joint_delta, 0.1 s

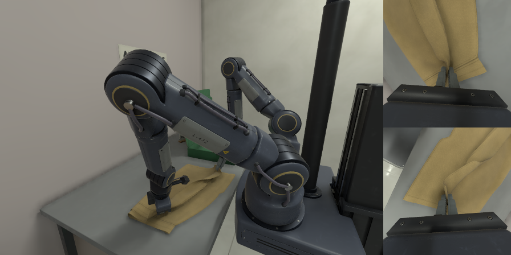R joints -12 45 -35 138 -57 -30 -86, 346 -193 53, 31 28 -91, 70 58 42, 4. L joints 29 45 18 122 -113 10 -40, 432 190 46, 31 -28 -91, -70 59 -42, 7. Torso joints 555. Base. Camera 43 620 520, 48 -84 -27, -87 -49 -2

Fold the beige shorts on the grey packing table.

R520528486515508441444497 L555515539510442508512501
